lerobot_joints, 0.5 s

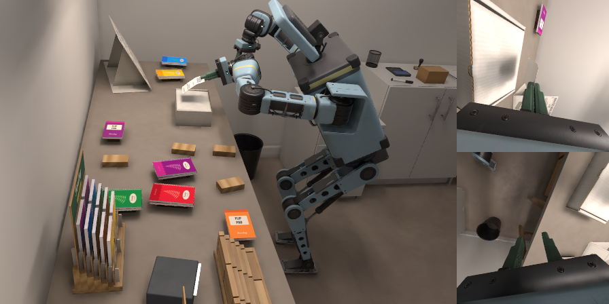R joints 153 62 -92 127 -76 96 -66, 428 -269 180, 22 0 -97, 74 65 17, 37. L joints 123 0 -84 97 22 -105 -1, 599 -61 178, 92 11 -38, 38 3 92, 0. Torso joints 309. Base. Camera 611 1649 882, -8 -84 -53, -99 3 10
{"right_j1.pos": 152.6, "right_j2.pos": 62.2, "right_j3.pos": -91.5, "right_j4.pos": 126.6, "right_j5.pos": -76.2, "right_j6.pos": 95.8, "right_j7.pos": -65.6, "right_grip.pos": 34, "left_j1.pos": 123.2, "left_j2.pos": 0.2, "left_j3.pos": -84.0, "left_j4.pos": 96.7, "left_j5.pos": 22.1, "left_j6.pos": -104.7, "left_j7.pos": -1.4, "left_grip.pos": 0, "t1.pos": 309.1, "forward.pos": 0.0, "left.pos": 0.0, "turn_left.pos": 0.0}

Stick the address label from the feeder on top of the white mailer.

{"right_j1.pos": 152.6, "right_j2.pos": 62.2, "right_j3.pos": -91.5, "right_j4.pos": 126.6, "right_j5.pos": -76.2, "right_j6.pos": 95.8, "right_j7.pos": -65.7, "right_grip.pos": 34, "left_j1.pos": 123.0, "left_j2.pos": -1.8, "left_j3.pos": -84.4, "left_j4.pos": 94.5, "left_j5.pos": 21.2, "left_j6.pos": -104.4, "left_j7.pos": -1.0, "left_grip.pos": 0, "t1.pos": 309.2, "forward.pos": 0.0, "left.pos": 0.2, "turn_left.pos": 0.0}
